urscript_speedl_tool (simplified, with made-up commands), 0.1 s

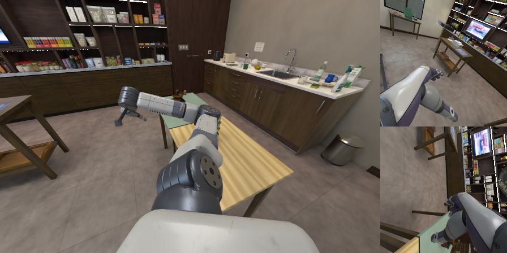R -292 361 599, 22 81 54, -91 -2 40, 57, tips 15 -2 125, 15 96 126, 6 44 74, -10 41 66, -22 39 59. L -563 182 -131, -3 49 87, 100 -4 5, 96, tips 15 12 123, 21 -106 124, 4 -106 125, -13 -107 122, -28 -104 102. Base. Head -85 35. Camera 608, 0 58 81, 100 0 0

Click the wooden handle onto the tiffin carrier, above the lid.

right: speedl(in_tool([-0.047, -0.050, 0.045, 0.16, 0.05, 0.26]), a=5)
right: rq_move(104)
right: set_thumb([0.000, 0.000, 0.000])
right: set_index([0.000, 0.000, 0.000])
right: set_middle([0.000, 0.000, 0.000])
right: set_ring([0.000, 0.000, 0.000])
right: set_little([0.000, 0.000, 0.000])
left: speedl(in_tool([0.000, 0.000, 0.000, 0.00, 0.00, 0.00]), a=5)
left: rq_move(0)
left: set_thumb([0.000, 0.000, 0.000])
left: set_index([0.000, 0.000, 0.000])
left: set_middle([0.000, 0.000, 0.000])
left: set_ring([0.000, 0.000, 0.000])
left: set_little([0.000, 0.000, 0.000])
set_base([0.000, 0.000, 0.00])
set_head([0.00, 0.00])
